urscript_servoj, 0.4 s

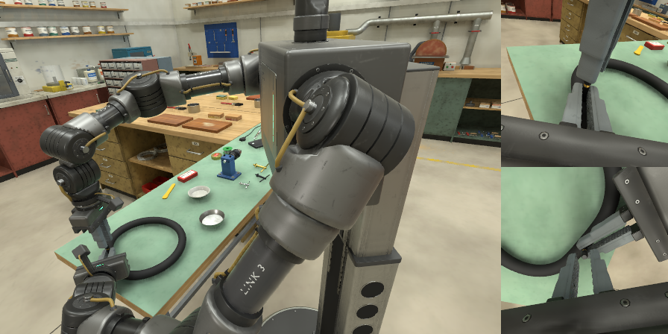R joints 87 -4 -109 58 -73 8 159, 589 -32 79, 0 0 -100, 11 99 0, 17. L joints 31 12 -35 67 -48 6 -163, 587 -25 38, 30 -92 -26, -95 -31 1, 9. Torso joints 823. Base. Camera 207 549 568, -4 -89 -46, -100 8 -5
servoj([1.5222, -0.0611, -1.8996, 1.0129, -1.2673, 0.1313, 2.7804]) # right
rq_move(215) # right
servoj([0.5479, 0.2129, -0.6089, 1.1714, -0.8294, 0.0976, -2.8387]) # left
rq_move(235) # left
set_torso([0.823])
set_base([0.000, 0.000, 0.0000])

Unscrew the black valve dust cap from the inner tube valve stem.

servoj([1.4963, -0.0674, -1.9058, 0.9871, -1.2531, 0.1184, 2.7841]) # right
servoj([0.5481, 0.2128, -0.6090, 1.1708, -0.8296, 0.0985, -2.8390]) # left
rq_move(255) # left
set_base([0.000, 0.000, -0.0001])
